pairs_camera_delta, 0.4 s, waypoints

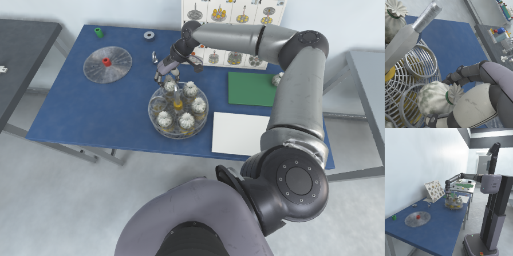R -89 -175 635, 0 38 92, -97 24 -9, 41, tips 13 11 105, 20 65 106, 5 65 105, -9 36 47. Base. Head -24 67. Camera 644, 0 -39 -92

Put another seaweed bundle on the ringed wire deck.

position x=+0 y=+3 z=+4 rotation rx=+0.0 ry=+0.0 rz=-0.1 grip=-15 thumb thumb_x=+1 thumb_y=+11 thumb_z=-1 index index_x=+0 index_y=-5 index_z=+0 middle middle_x=+0 middle_y=-6 middle_z=-1 ring ring_x=+0 ring_y=+0 ring_z=+0 | base forward=+0 left=+0 turn_left=+0.0
